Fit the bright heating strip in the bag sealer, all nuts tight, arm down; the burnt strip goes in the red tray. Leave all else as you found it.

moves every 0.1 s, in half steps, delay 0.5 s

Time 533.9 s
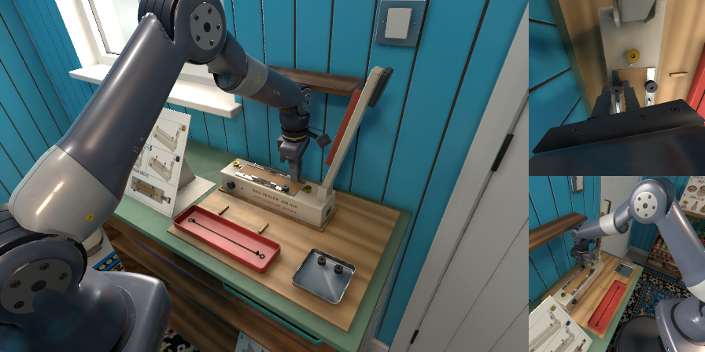C536 R517626422502600504481504402024e472518367

R499502499496392496500
R499500499499392496500
R499500499499392496500
R500500497497392494500
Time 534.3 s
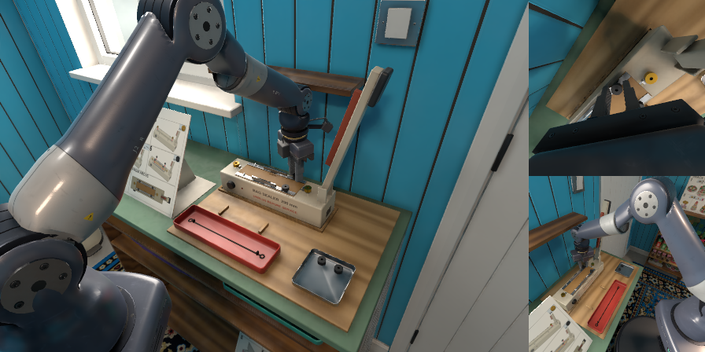C536 R517626422503600504559501420024e472518367

R500502497497392494500
R499502499496392496500
R499500499496392496500
R499500499497390494500
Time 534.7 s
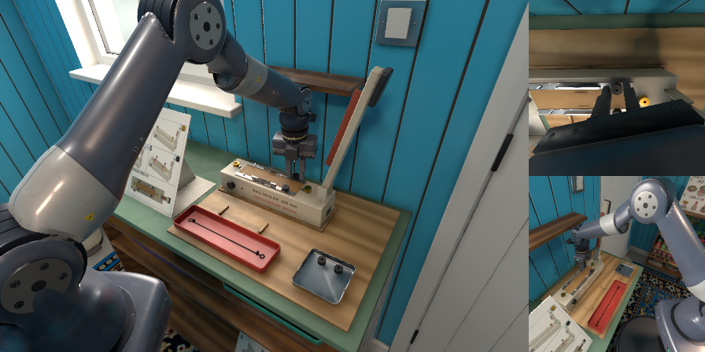C536 R517626422503600504599498489024e472518367

R499500499497392494500
R499502499497392494500
R500502500497392494500
R500500497496394496500
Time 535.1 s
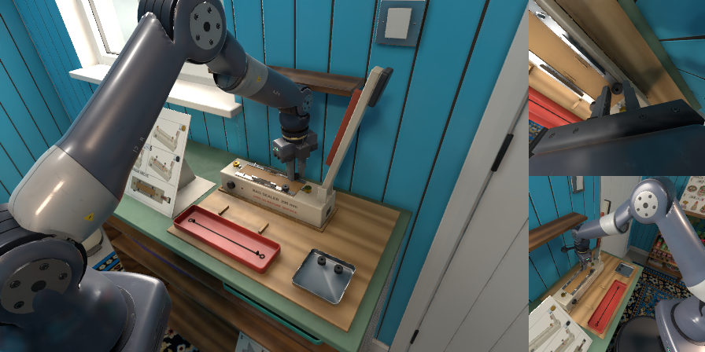C536 R517626422503600504576496565024e472518367

R499500499497398497500
R499500499499436499500
hold
hold
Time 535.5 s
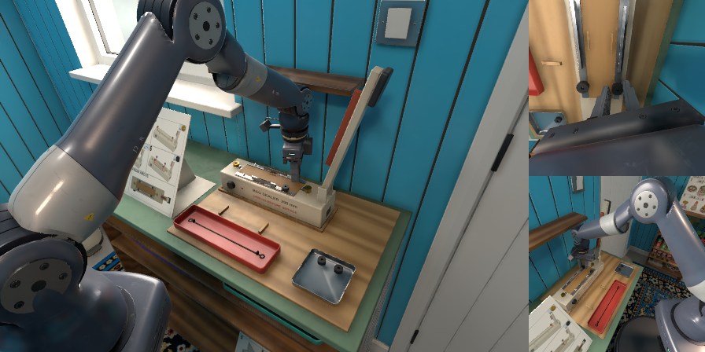C536 R517626422503600504503496600024e472518367

hold
R499502499500518500492
R499502499501540501500
R499502499503570503500
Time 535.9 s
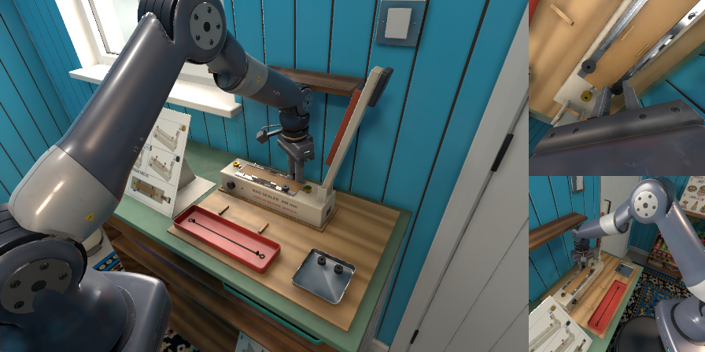C536 R517626422502600504456497590024e472518367

R500502497503594503500
R500502497504606504500
R500502497504608504497
R500502497504608504500
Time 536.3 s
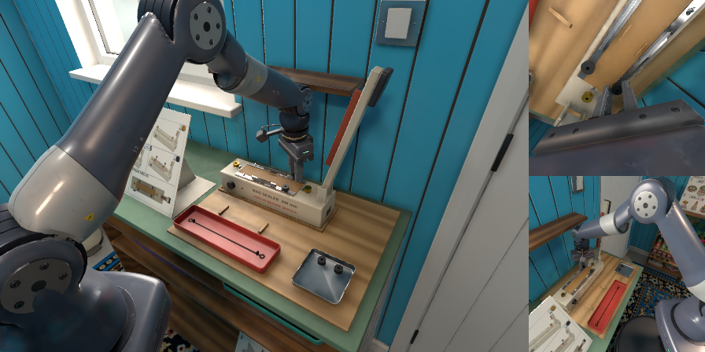C536 R517626422503600504469497595018e472518367

R500502497504608504500
R500502497503608506500
R500502497503608506500
R500502497504606504500
